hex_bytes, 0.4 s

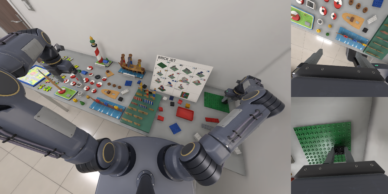R 654 671 418, 1 100 0, 94 0 -34, 31. L -428 408 396, 0 100 0, 100 0 -6, 110. Base. Camera 716, 0 83 56, 100 0 0

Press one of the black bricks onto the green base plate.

8117E484C800800800FF7800800800800800800000800800800
